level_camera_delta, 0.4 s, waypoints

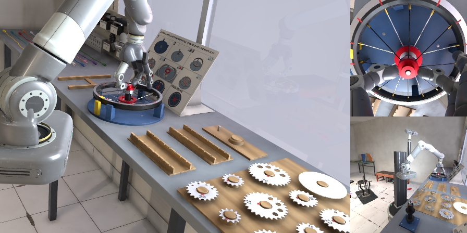R -110 455 1357, -2 100 2, 55 0 83, 33, tips 0 -30 158, 30 94 176, 0 26 160, -30 95 176. Base. Camera 552, 6 38 92, 99 -15 0

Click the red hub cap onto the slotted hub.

R500504500500500500485t500511495i500500500m500482492r500500500 B500500500
